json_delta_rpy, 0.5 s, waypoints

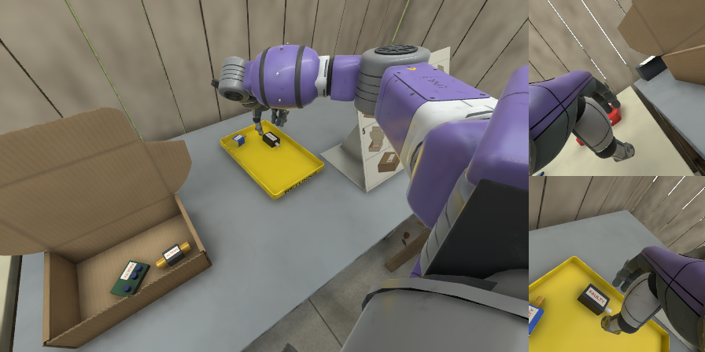R 532 -466 874, 0 -9 -100, 1 -100 9, 49, tips 15 14 124, 21 79 126, 4 79 125, -12 79 121. L 438 319 841, 54 -18 -82, -78 25 -57, 60, tips 15 -9 124, 22 -84 126, 4 -84 125, -13 -85 122. Base. Head -46 48. Camera 154 -57 1265, 46 -48 -75, -72 -69 0

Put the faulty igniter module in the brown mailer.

{"right": {"position": {"x": 18.0, "y": -27.1, "z": 3.8}, "rotation": {"roll": -2.8, "pitch": -0.1, "yaw": -9.3}, "grip": 0.52, "thumb": {"thumb_x": -0.2, "thumb_y": -0.7, "thumb_z": 0.3}, "index": {"index_x": 0.0, "index_y": -0.1, "index_z": 0.0}, "middle": {"middle_x": 0.0, "middle_y": 0.1, "middle_z": 0.0}}, "left": {"position": {"x": 0.0, "y": 0.0, "z": -0.1}, "thumb": {"thumb_x": 0.1, "thumb_y": -0.1, "thumb_z": 0.0}, "index": {"index_x": 0.0, "index_y": -0.2, "index_z": 0.0}, "middle": {"middle_x": 0.0, "middle_y": 0.2, "middle_z": 0.0}, "ring": {"ring_x": 0.0, "ring_y": -0.9, "ring_z": 0.0}}, "base": {"forward": -0.2, "left": 0.1, "turn_left": 0.0}}
